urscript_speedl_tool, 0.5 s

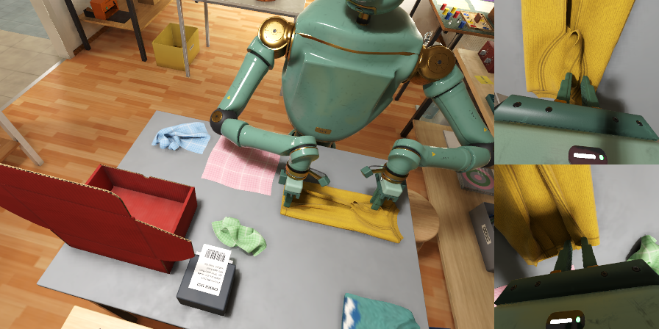R 181 761 454, -5 98 -19, -23 -20 -95, 18. L 470 756 452, -5 98 -19, 23 20 95, 18. Base. Camera 784, 5 79 62, 100 -6 0

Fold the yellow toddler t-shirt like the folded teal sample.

speedl(in_tool([0.003, -0.030, -0.003, 0.33, 0.00, 0.00]), a=5) # right
rq_move(213) # right
speedl(in_tool([0.001, 0.043, -0.007, -0.32, -0.01, 0.00]), a=5) # left
rq_move(212) # left
set_base([0.000, 0.000, 0.000])
